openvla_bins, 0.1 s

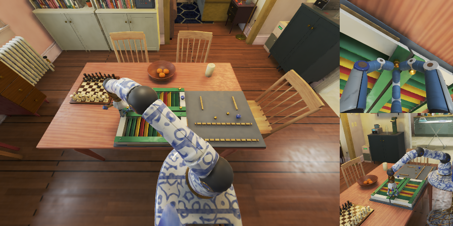R -302 -6 833, 0 54 84, 1 -84 54, 13, tips 0 -15 132, 12 8 132, -12 7 133. Base. Head 0 57. Camera 783, 0 -54 -84

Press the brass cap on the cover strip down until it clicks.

128 128 128 128 128 128 7 128 129 128 127 128 128 130 127 128 128 128 128 128 128
